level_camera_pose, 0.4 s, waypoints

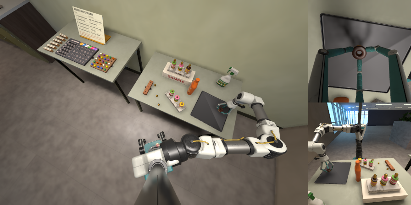R 662 985 311, 0 100 0, -80 0 -61, 39, tips 0 -27 199, 22 13 199, -22 12 199. Base. Camera 1039, -1 93 37, 100 1 0
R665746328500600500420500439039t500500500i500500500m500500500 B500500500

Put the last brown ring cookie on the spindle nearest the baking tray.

R638736331500600500422500438024t500507498i492494498m509494498
